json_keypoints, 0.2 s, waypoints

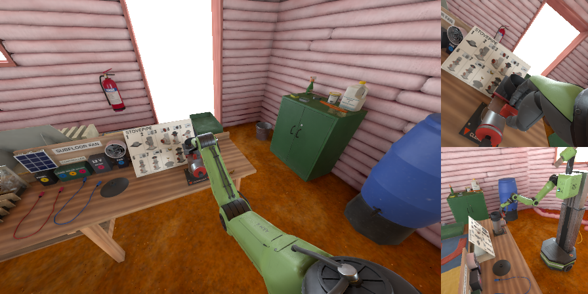R 734 -190 239, 23 -2 -97, 97 -7 23, 23, tips 15 26 124, 24 64 125, 5 65 125, -10 42 58. Base. Head -26 36. Camera 129 -38 732, 73 -35 -59, -43 -90 0
{"arm": {"points": [706.6, -188.3, 355.8, 712.9, -188.9, 234.0, 755.0, -192.0, 244.0], "thumb": [14.7, 25.9, 124.4], "index": [23.5, 64.1, 124.8], "middle": [5.5, 64.5, 124.9], "ring": [-10.0, 42.1, 58.2]}, "base": [0.0, 0.0, 0.000], "head": [-0.448, 0.630]}

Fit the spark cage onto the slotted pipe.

{"arm": {"points": [706.6, -188.9, 361.7, 711.7, -189.1, 239.7, 756.3, -192.0, 250.1], "thumb": [14.8, 25.4, 124.4], "index": [23.6, 66.1, 124.8], "middle": [6.5, 67.4, 124.9], "ring": [-10.0, 40.2, 64.2]}, "base": [-0.4, 0.0, -0.002]}
